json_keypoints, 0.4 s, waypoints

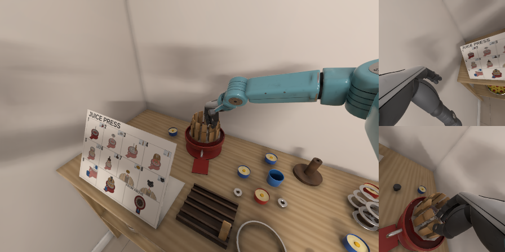R 595 -297 1042, 4 -2 -100, 100 4 4, 17, tips 15 31 124, 21 63 125, 5 63 125. L 430 387 1267, 0 0 -100, -100 0 0, 96, tips 15 12 123, 21 -106 124, 4 -106 125. Base. Head -20 37. Camera 133 -30 1428, 75 -27 -60, -34 -94 0
{"right": {"points": [590.0, -294.4, 1162.0, 576.2, -297.8, 1041.4, 613.0, -296.3, 1042.8], "thumb": [15.1, 30.8, 124.1], "index": [21.4, 62.7, 125.3], "middle": [4.6, 62.7, 125.3]}, "left": {"points": [429.7, 386.9, 1387.3, 372.0, 386.7, 1267.1, 488.0, 386.7, 1267.4], "thumb": [15.2, 12.0, 123.1], "index": [21.2, -105.7, 124.2], "middle": [4.1, -106.2, 125.3]}, "base": [0.0, 0.0, 0.000], "head": [-0.350, 0.649]}

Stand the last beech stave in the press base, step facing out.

{"right": {"points": [530.5, -281.4, 1204.1, 515.8, -286.3, 1083.7, 547.0, -266.8, 1084.7], "thumb": [15.3, 30.9, 124.1], "index": [21.4, 62.8, 125.3]}, "left": {"points": [429.4, 386.8, 1387.9, 371.8, 386.6, 1267.8, 487.8, 386.6, 1268.1]}, "base": [0.0, -0.1, 0.000], "head": [-0.348, 0.649]}
